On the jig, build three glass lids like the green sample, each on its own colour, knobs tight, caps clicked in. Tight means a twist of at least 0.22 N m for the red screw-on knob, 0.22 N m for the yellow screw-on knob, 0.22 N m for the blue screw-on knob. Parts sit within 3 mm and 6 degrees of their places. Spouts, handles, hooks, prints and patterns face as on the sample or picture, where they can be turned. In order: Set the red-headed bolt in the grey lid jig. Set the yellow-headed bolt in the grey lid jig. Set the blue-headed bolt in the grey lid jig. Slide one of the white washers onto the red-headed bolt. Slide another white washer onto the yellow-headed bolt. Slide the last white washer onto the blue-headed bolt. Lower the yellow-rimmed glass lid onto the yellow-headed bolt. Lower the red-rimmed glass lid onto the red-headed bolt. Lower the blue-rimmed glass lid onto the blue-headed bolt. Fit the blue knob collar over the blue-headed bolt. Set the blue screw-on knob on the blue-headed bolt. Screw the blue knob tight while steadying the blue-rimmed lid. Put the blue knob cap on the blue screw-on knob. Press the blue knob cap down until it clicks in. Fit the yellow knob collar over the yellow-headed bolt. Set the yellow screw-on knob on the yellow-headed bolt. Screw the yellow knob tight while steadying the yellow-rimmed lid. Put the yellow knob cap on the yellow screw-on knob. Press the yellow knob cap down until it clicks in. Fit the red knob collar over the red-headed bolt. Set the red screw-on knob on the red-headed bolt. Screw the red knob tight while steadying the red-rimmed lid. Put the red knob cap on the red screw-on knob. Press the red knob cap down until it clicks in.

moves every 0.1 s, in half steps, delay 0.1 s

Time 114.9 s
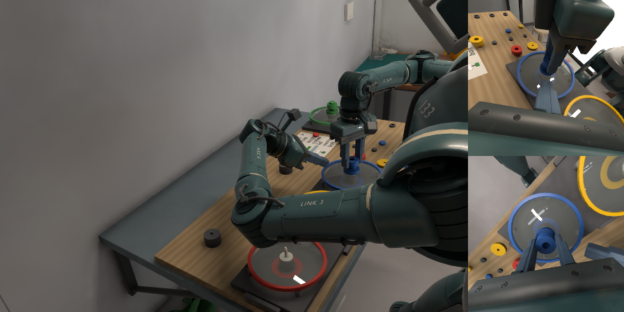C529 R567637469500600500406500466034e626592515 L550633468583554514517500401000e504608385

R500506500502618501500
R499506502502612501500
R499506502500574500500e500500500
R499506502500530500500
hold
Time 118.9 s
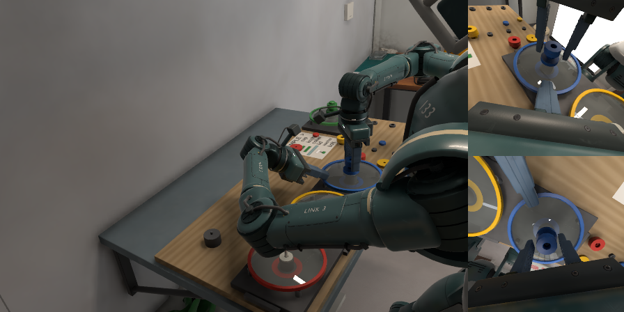C529 R567638469500600500483500598046e626585516 L550643467584552515517501401000e506612384

R499502502500472500500
hold
hold
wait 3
R498502503
hold
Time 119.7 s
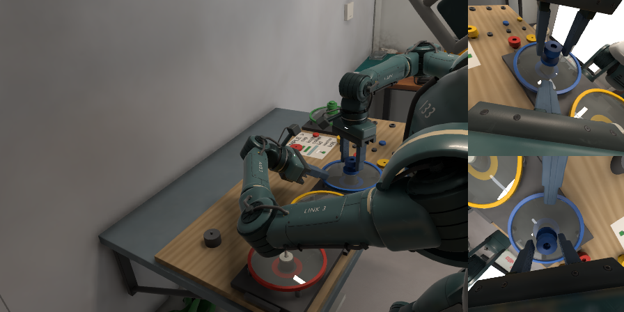C529 R567638469500600500453500589046e626585516 L550643467584552515517501401000e506612384

hold
hold
R500502503498500499460
R500502503498500499460
R499500502500500500460
R499500502500500500465
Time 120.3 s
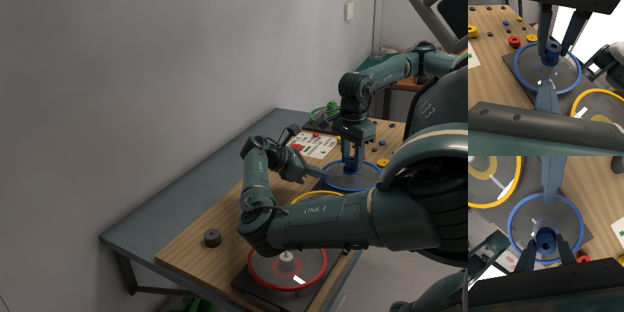C529 R567638469500600500453500589035e627586516 L550643467584552515517501401000e506612384

hold
hold
R499500502500526500500
R499500502500570500500
R499500502500602500500
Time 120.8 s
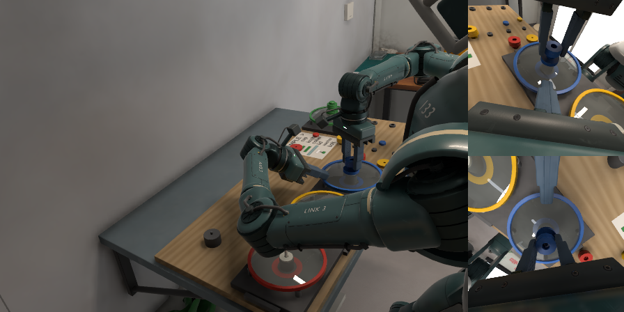C529 R567638469500600500465500594034e626586516 L550643467584552515517501401000e506612384

R499500502500612500500
R499500502500614500500
R499500502500614500500
R499502502500616500500e502498501
R498502503500616500500
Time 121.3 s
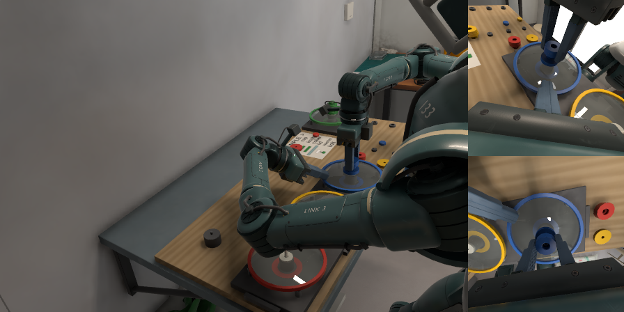C529 R567638469500600500561500579034e626587516 L550643467584552515517501401000e506612384

R498500503500616500500
R498502503502614501500
R500502503502614501500
R500502503502616501500
R500502503500614500500
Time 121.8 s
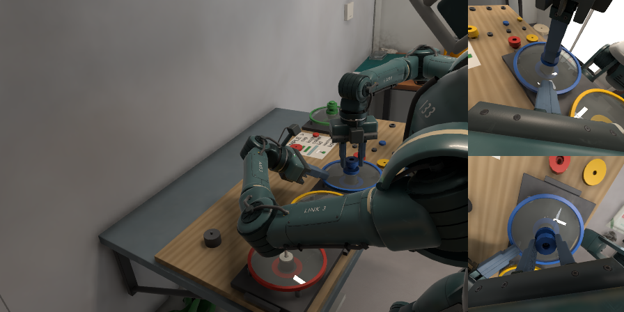C529 R567638469500600500599500488034e626588515 L550643467584552515517501401000e506612384

R500502503500614500500e500500500
R500502503500614500500
R500502503500616500500
R500502503500616500500
R500502503500616500500
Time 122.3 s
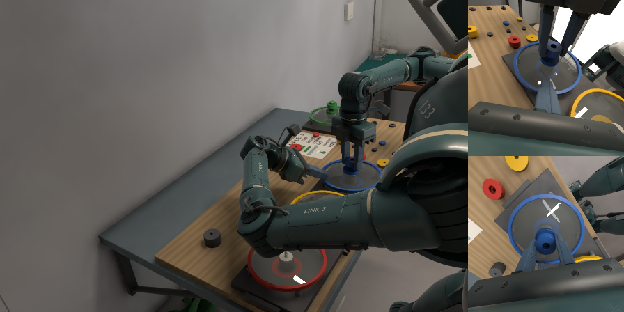C529 R567638469500600500541500409034e627589515 L550643467584552515517501401000e506613384

R500502503500616500500
R500502503501616498500
R500502503501614498500e497498500
R500502503500614500500
R500502503500616500500
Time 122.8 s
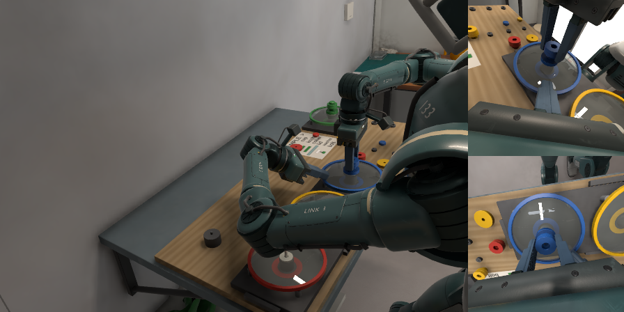C529 R567638469500600500442500418034e626591515 L550643467584552515517501401000e506612384

R500502503500616500500
R499502502501614498500
R499502502501614498500
R499502502500616500500
R500502503500614500500
